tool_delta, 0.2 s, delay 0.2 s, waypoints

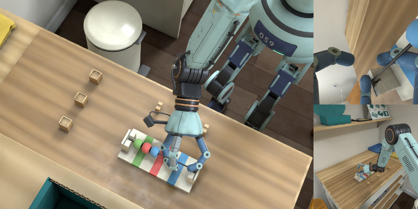R 114 1084 291, -8 44 -90, 40 84 37, 37, tips 0 -27 132, 23 13 133, -23 13 133. Camera 1178, 5 92 40, 100 -5 0

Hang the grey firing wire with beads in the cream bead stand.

R505507506485497518499t500500500i499500500m500500500
